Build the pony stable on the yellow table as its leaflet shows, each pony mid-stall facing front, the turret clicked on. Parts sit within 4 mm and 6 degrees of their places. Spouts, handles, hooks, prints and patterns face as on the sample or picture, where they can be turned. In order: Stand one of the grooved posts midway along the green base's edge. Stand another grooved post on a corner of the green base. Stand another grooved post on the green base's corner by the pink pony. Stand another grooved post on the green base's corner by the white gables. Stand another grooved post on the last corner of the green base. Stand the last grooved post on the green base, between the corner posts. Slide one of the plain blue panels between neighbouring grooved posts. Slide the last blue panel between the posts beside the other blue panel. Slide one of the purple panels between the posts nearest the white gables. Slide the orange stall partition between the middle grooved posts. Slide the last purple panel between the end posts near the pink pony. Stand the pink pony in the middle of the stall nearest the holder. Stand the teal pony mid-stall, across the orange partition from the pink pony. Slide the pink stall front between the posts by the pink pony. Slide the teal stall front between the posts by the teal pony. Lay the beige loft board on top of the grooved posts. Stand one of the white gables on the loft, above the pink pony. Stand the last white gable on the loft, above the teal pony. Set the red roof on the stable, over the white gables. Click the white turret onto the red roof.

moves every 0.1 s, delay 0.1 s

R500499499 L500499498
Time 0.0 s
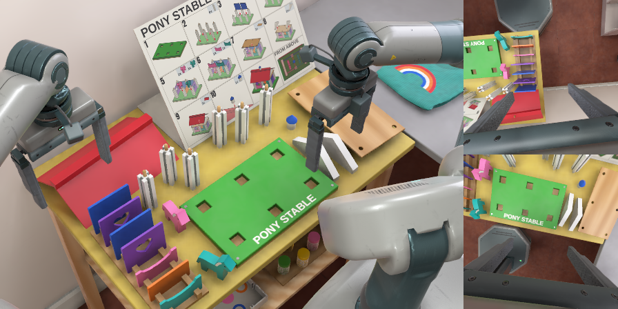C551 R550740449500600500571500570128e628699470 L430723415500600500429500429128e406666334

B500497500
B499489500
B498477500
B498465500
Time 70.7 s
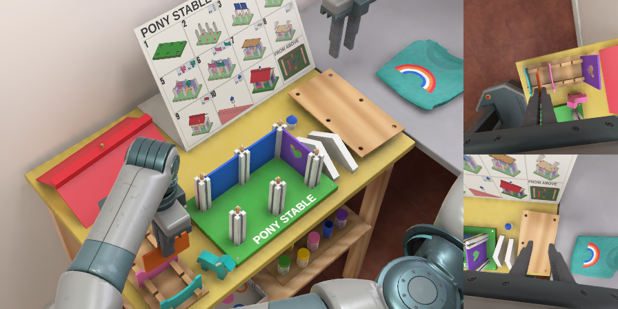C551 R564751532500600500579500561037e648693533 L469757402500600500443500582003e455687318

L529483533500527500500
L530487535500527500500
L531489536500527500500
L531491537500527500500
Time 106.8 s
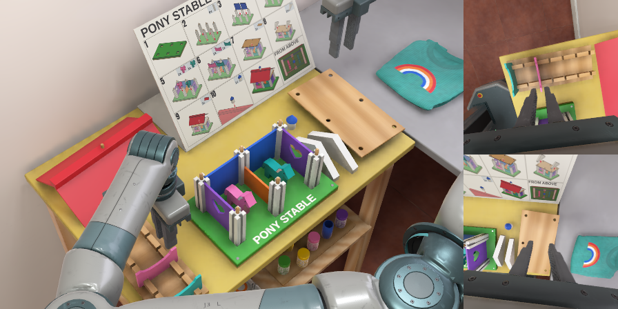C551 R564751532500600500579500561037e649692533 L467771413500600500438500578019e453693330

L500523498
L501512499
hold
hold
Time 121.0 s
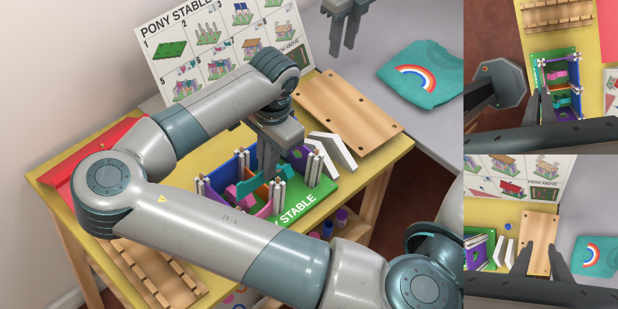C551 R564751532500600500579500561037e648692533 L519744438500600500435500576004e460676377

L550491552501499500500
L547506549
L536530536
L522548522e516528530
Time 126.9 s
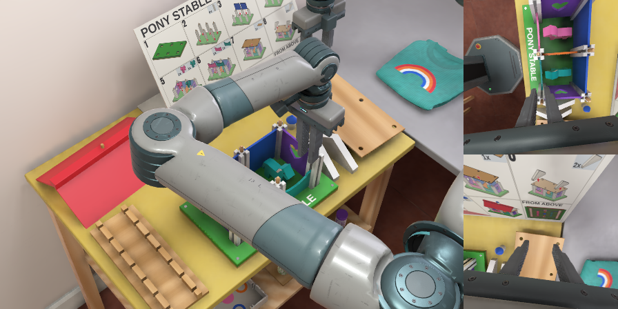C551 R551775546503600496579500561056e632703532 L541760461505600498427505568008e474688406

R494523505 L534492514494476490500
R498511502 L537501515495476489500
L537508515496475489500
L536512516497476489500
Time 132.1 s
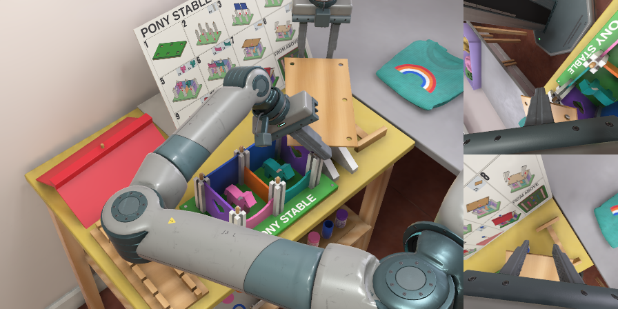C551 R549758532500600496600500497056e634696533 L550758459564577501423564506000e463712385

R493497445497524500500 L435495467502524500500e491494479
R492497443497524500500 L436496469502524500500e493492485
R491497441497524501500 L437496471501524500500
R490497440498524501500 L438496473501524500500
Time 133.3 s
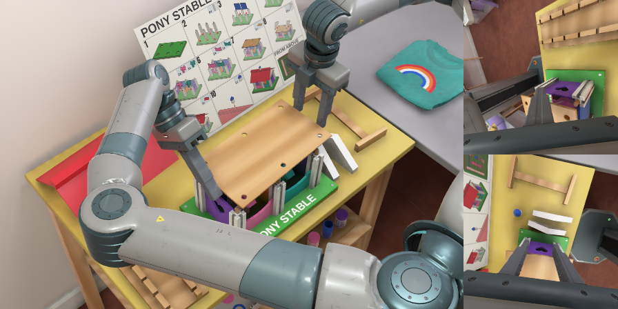C551 R542759483497600498568501427056e617697529 L491759431547576456450564558000e458698376

R496507489498502501500 L500507503501502500500
hold
hold
hold
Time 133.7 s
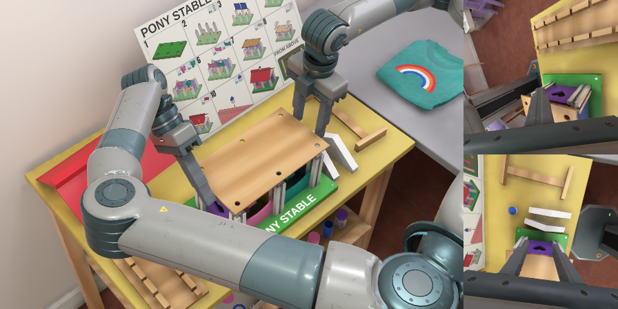C551 R542763481497600498566500425056e615699529 L489762431545576454452565559000e458695378

hold
R496503496 L506501504
R497507496 L506504504
R497509496498500502500 L506507504
R497509495 L506508504
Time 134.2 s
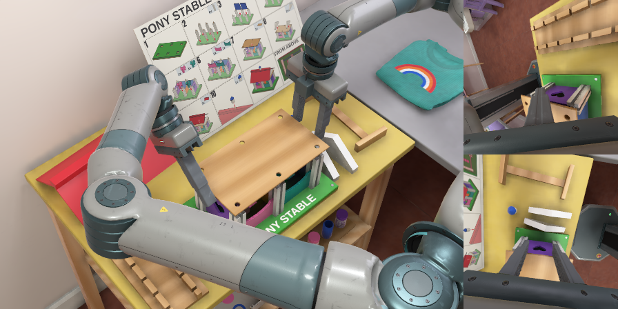C551 R542764481497600497566500425056e615700529 L489763431545576454452564559000e458695378

R496509495 L506509504
R496509495 L506510503
R496510495 L506510503
R496509495 L505510503
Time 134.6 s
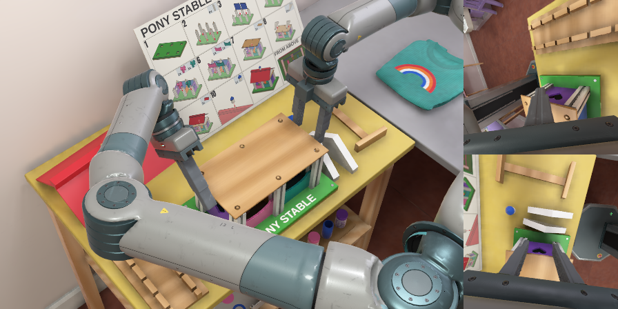C551 R542767481497600497566500425056e616702529 L489766431545576454452564559000e459697378

R496507495
L506503504
hold
hold
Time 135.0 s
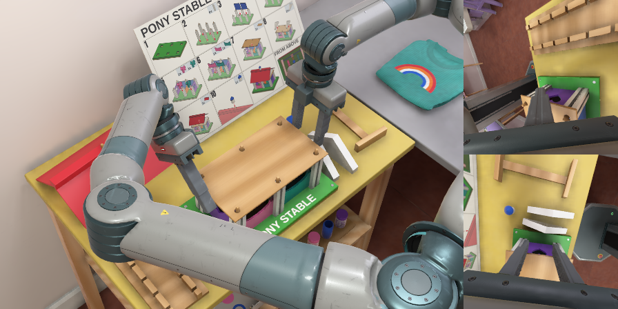C551 R542769481496600496566500425056e616704529 L489768431545576454452564559000e459699378

hold
R502500500 L500500499
R507499505 L495498495
R508492506 L490493497
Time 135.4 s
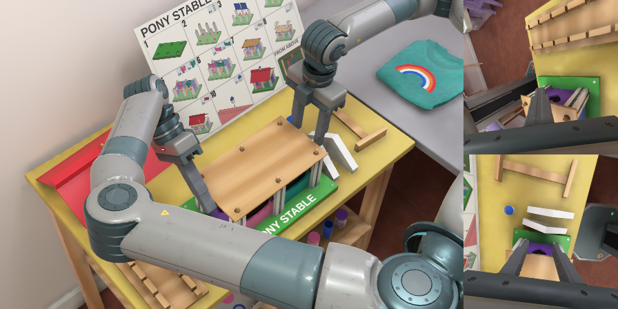C551 R542769481496600496566500425056e616704529 L489768431545576454452564560000e459699378

R508484506500499500500 L486485501
R506480503500495500500 L479475506504499504500
R506482502500490500500e502492501 L471469507507498508500e497474493
R508489503500484499500e504490502 L462468499512498513500
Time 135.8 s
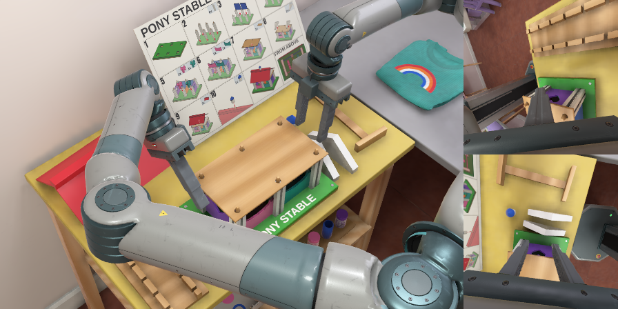C551 R544766483496600495568500426056e619702530 L484764432545578456451563561000e458697377

R510495503501479499500 L457470490515497516500
R511500504501476499500 L454474481516497518500
R511503503501475499500 L453477475517497518520
R511505504501474500500 L453479472517497519500
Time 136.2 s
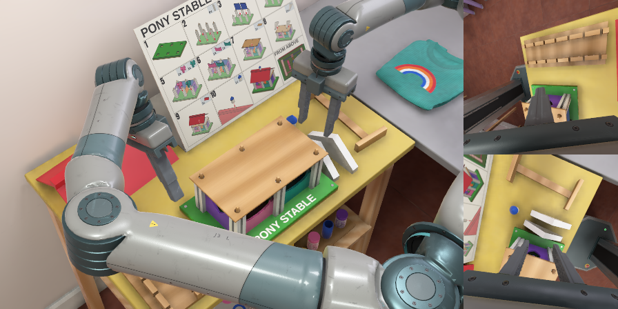C551 R546764484497600495582499443056e621700530 L471755429532590470440544567000e455688367

R511506504501474500500 L453479472517497519500e494483435
R512507504501474500500 L452482471517497519500e497487436
R512507504501474500500 L453485472516497519500e500491437
R511507504501474499500 L461496476513497516500e501500449
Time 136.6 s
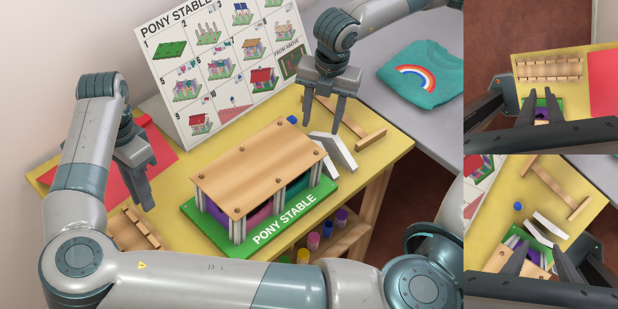C551 R550766485499600496595500467056e624700531 L456750421514598488432518571020e453682346

R511507505501474500500 L472505483510498512500e502503461
R510507505501474500500 L485508491506499508500e501506479
R511507505501474500500 L493506496e501503489
R511507504501474500500
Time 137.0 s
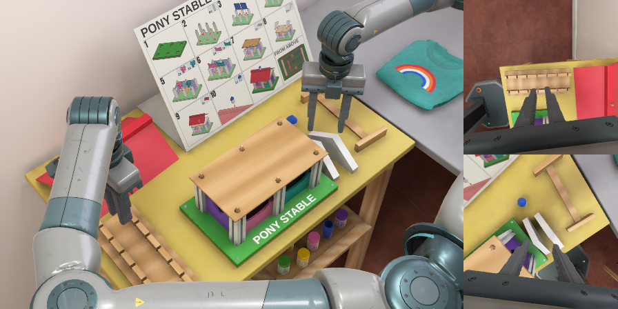C551 R552768487500600497600500491056e626701531 L447750415502600499429502570020e453682331

R511507504501474500477
R510507504501475500500
R510508504501475500500
R510508504501475501500
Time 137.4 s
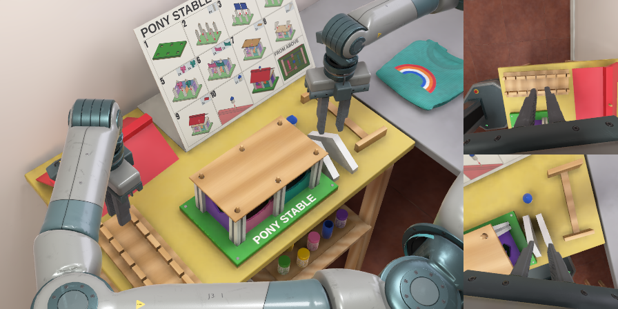C551 R556771488501600498597500523033e629702532 L446751415500600500429500570020e453682330

R509508504501474501500
R509509503501474501500
R508509503501474501500e506501500
R507510502501477501500
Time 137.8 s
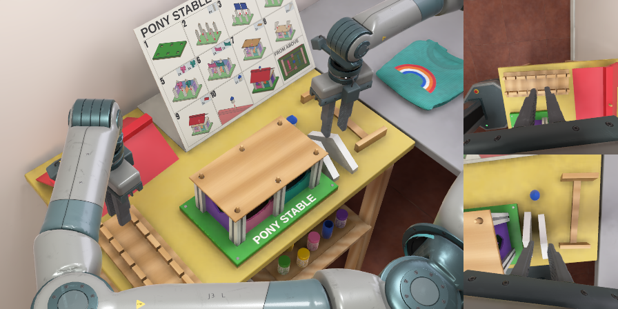C551 R558774489501600499587500548033e632704532 L446751415500600500429500570020e453682330

R505509502501480500500
R503508501501487500500
hold
hold
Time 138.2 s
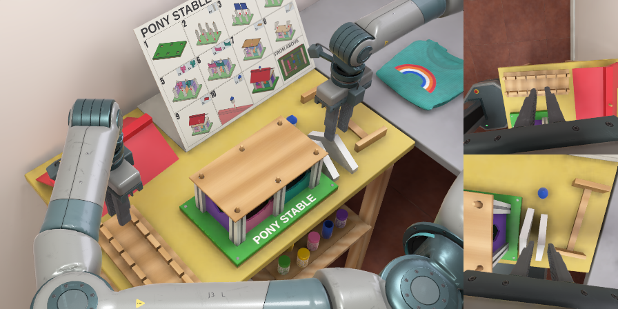C551 R560777490500600500576500565033e633704532 L446751415500600500429500570020e453682330

hold
R501499499
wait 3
R501499500
R502499501 L502499500
hold
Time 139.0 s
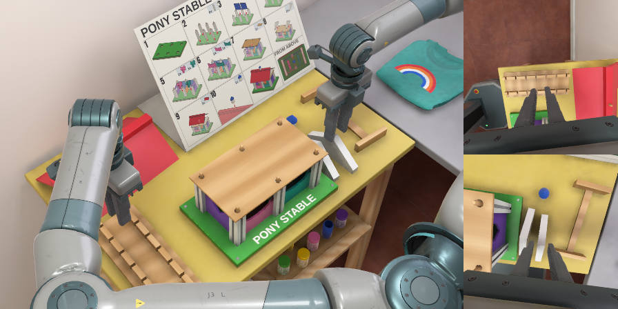C551 R560777490500600500575500566033e633704532 L446751415500600500429500570020e453682330

hold
hold
hold
R501511499
R501521500
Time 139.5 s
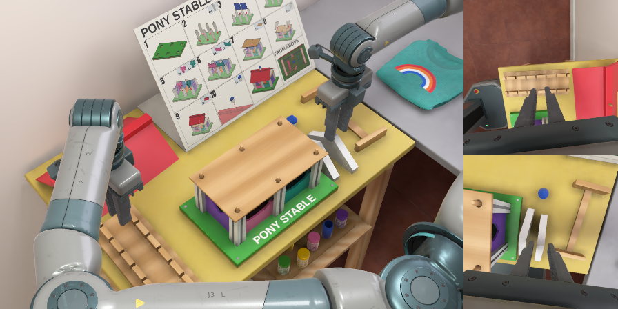C551 R560777490500600500575500566033e633704532 L446751415500600500429500570020e453682330

R501529500
R501529500
R501521499
hold
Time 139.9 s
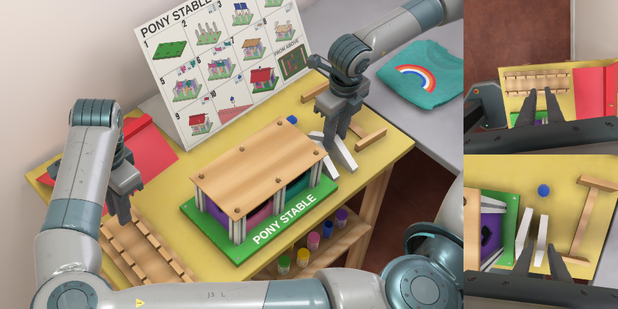C551 R560784490500600500575500566033e633708531 L446751415500600500429500570020e453682330

hold
R500500500500500501467
hold
hold
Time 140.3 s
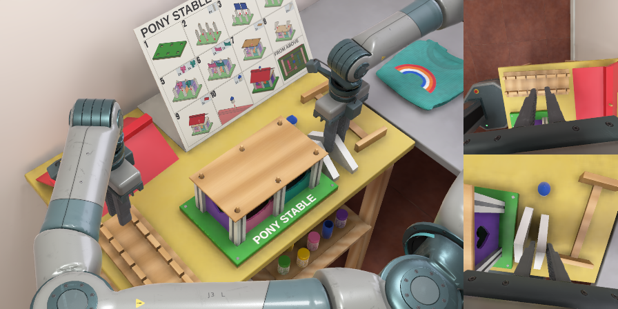C551 R560787490500600500575500566027e633710531 L446751415500600500429500570020e453682330

R501499500
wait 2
R501491500
R501480500
R501461500
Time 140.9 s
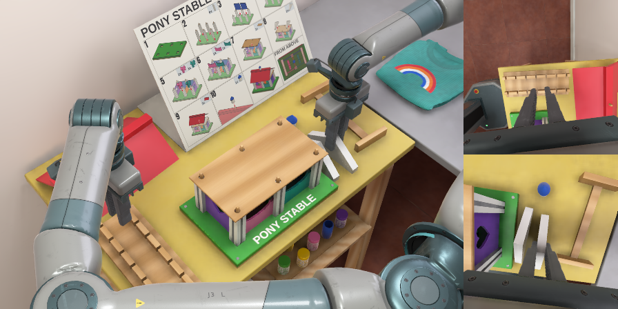C551 R560787490500600500575500566017e634710531 L446751415500600500429500570020e453682330

R501445499
R501433499e499461504
R499428498e496458503
R493430493e485459501
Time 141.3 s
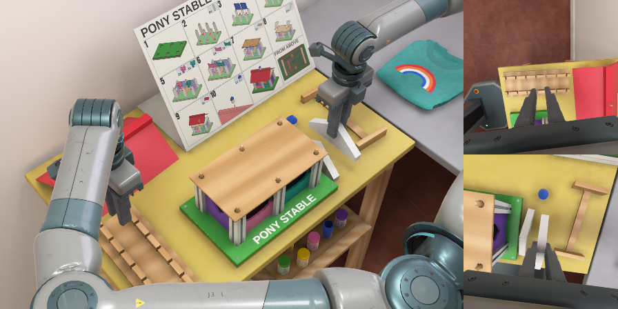C551 R560773490499600500575500566017e634703532 L446751415500600500429500570020e453682330

R484436486e473463497 Le500500503
R469450475e454470492
R457464465
R449477458
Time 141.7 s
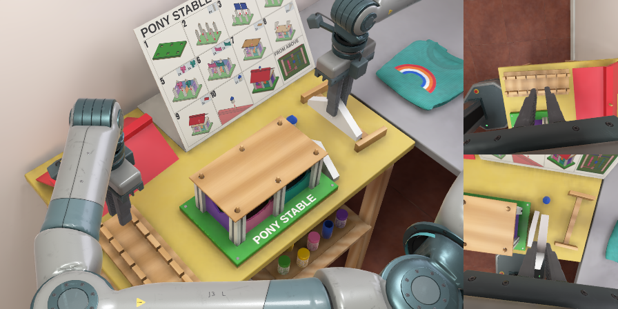C551 R556753487499600500575500566017e628690532 L446751415500600500429500570020e453681330

R445486455
R443491453
R443493453
R443494453
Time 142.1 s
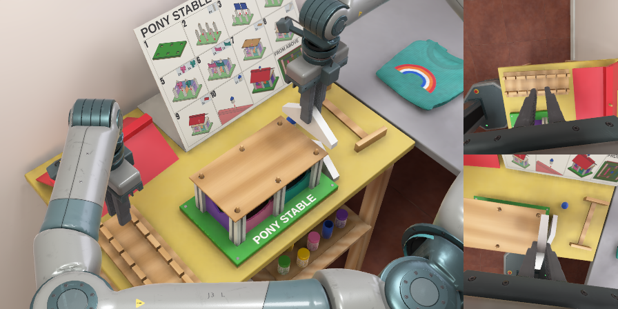C551 R539747475500600500575499566017e606686526 L446751415500600500429500570020e453681330

R443494453e434494462
R443495453e438494460 Le499503502
R443494453
R443495454
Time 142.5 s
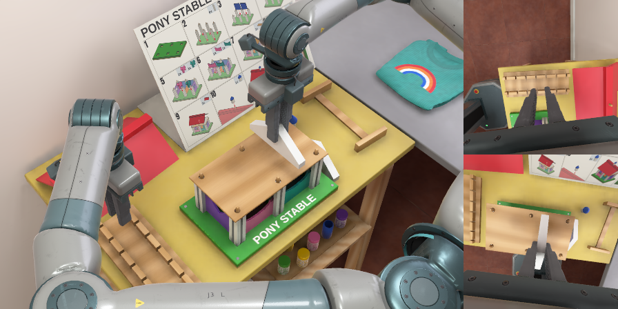C551 R521746460501600500575499566017e585684515 L446751415500600500429500570020e453681330

R444495454
R445497455
R449501458500500501500
R463509469
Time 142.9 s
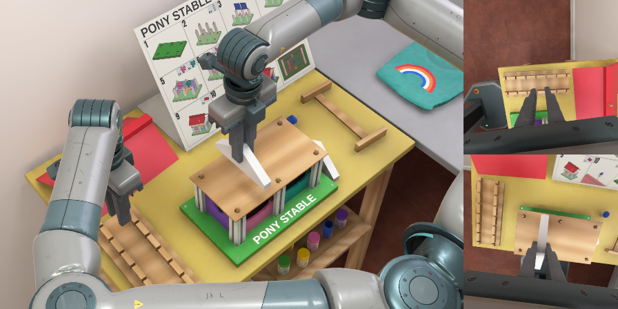C551 R505745448501600500575499566017e567683500 L446751415500600500429500570020e453682330

R479516483
R492515494
R499510500
hold
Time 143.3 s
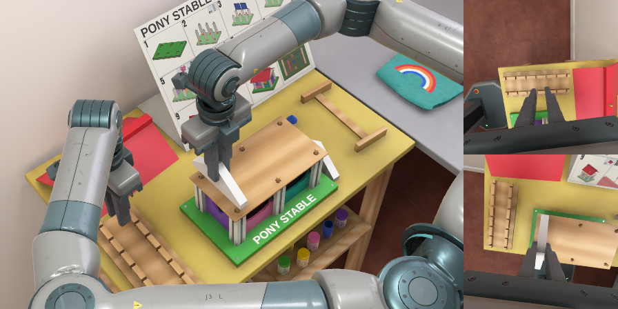C551 R493748438500600500575500566017e559685491 L446751415500600500429500570020e453682331

hold
hold
hold
R501503500
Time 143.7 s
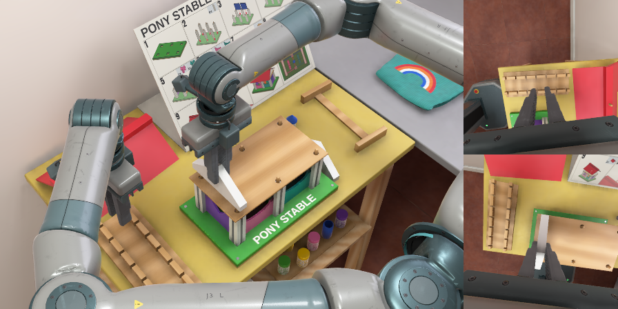C551 R493750438500600500575500566017e559686491 L446751415500600500429500570020e453682331

R501507499
R501509499
R501510499
R501510499
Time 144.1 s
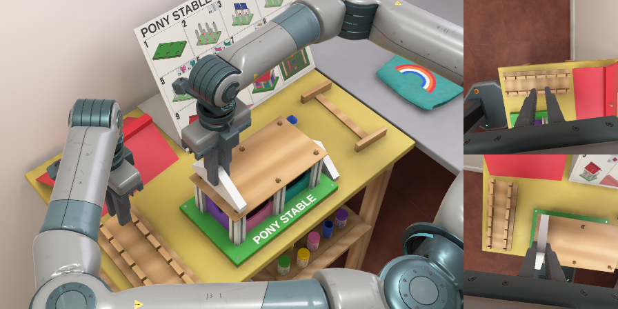C551 R493751438500600500575500566017e559687491 L446751415500600500429500570020e453682330

R502511500
R502511500
R502511500
R502509500
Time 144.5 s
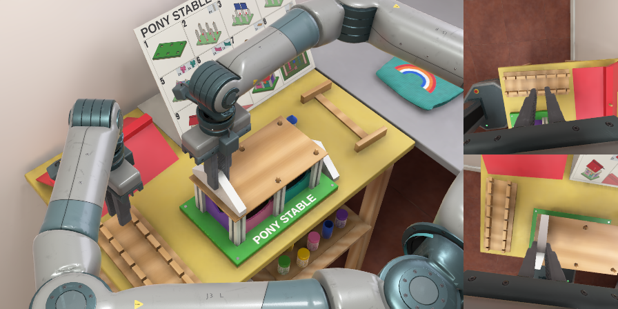C551 R493755438500600500575500566017e559689491 L446751415500600500429500570020e453682331

hold
hold
hold
R501503500
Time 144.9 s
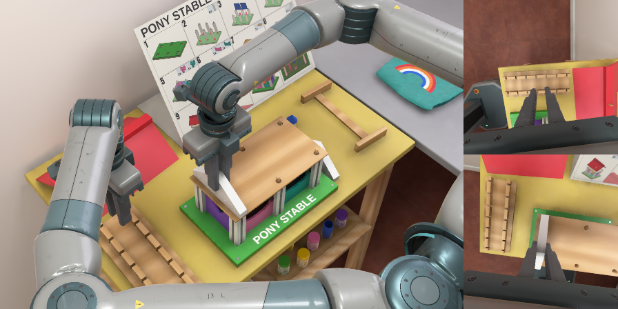C551 R493755438500600500575500566017e559690491 L446751415500600500429500570020e453682331

R501500500
R501499500
R501499500500500500513
hold
hold
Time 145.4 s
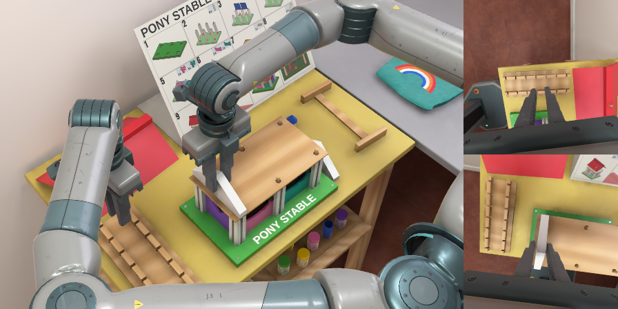C551 R493756438500600500575500566030e559689491 L446751415500600500429500570020e453682331

hold
R502497500
R502490500
R502479500
R502461500
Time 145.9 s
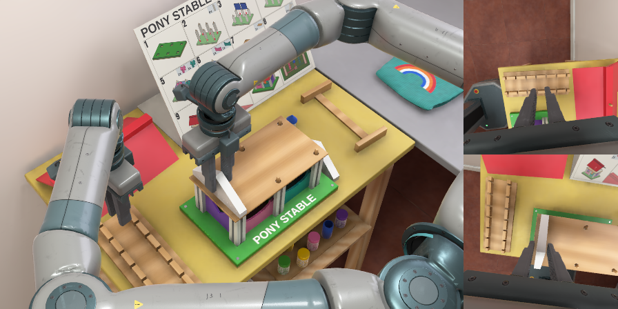C551 R493754438500600500575500566030e559689491 L446751415500600500429500570020e453682330

R505449503
R519455515
R537473529500501500500
R550492541500502500500
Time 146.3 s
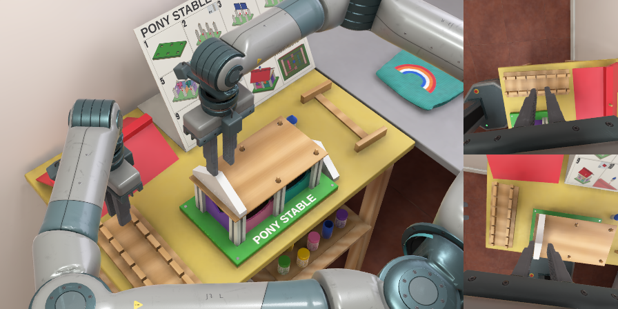C551 R495741440500600500575500566030e560682492 L446751415500600500429500570020e453682331

R557504547500503500503
R559509548
R559511548500503499500
R559511547
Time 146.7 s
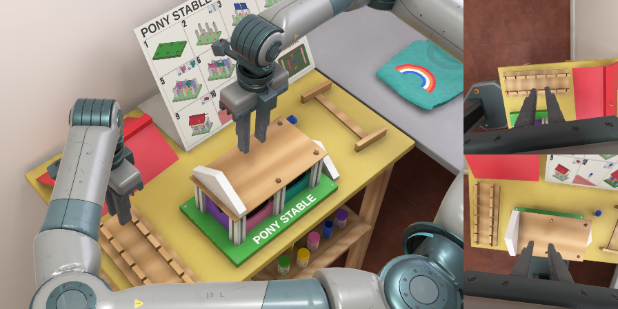C551 R510741452499600500577501564033e575682507 L446751416500600500429500570020e453682331

R559511548500503499500
R560511548e565509538
R560512548500502499500e568509535
R559516547500502499500e569511531
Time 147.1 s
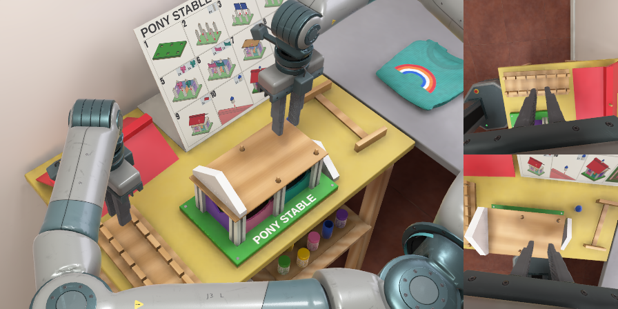C551 R530745469499600500579501562033e594685520 L446751415500600500429500570020e453682330

R556521545500503499500
R545534537
R534548527500502499500
R520561515
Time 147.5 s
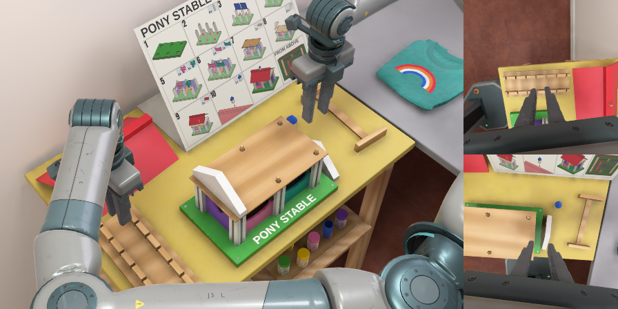C551 R546753482499600500580500560033e615689529 L446751415500600500429500570020e453682330

R510566507
R504558502
R502545500
R502527500
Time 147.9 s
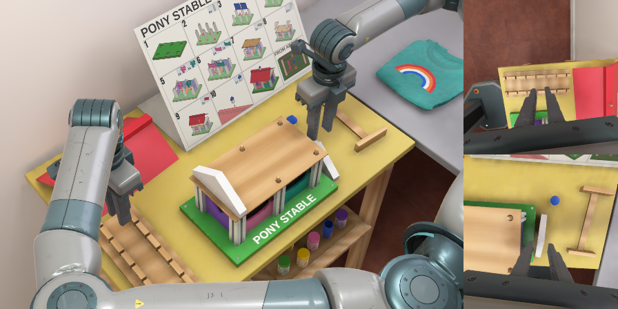C551 R549772485501600500581500559033e621701530 L446751415500600500429500570020e453682330

hold
hold
hold
hold
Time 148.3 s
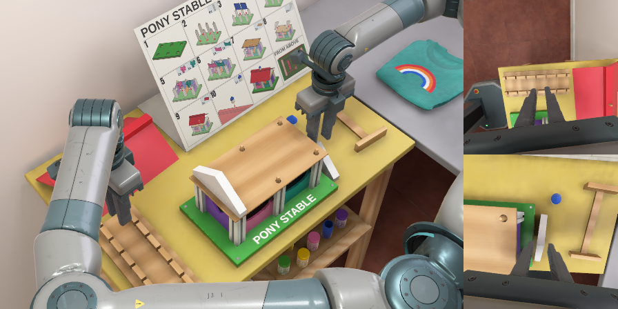C551 R549777485500600500581500559033e621705530 L446751415500600500429500570020e453682330

R500510500
R500521500
R501529500e500516498
R501529500500500501500e501515498
R501521500
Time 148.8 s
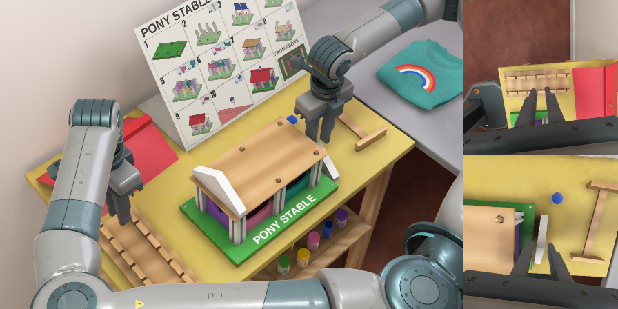C551 R549782485501600500581500559033e621708529 L446751415500600500429500570020e453682330

hold
R501504499
R501501499500500500467
hold
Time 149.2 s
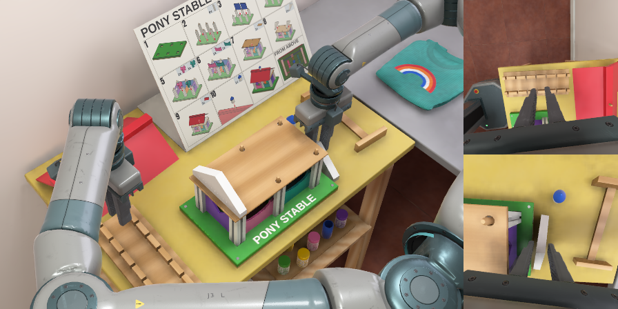C551 R549787485500600500581500559033e621710529 L446751415500600500429500570020e453682330

hold
hold
R501499500
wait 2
R501491500 L498501509500500500513
R501480500 L494503520
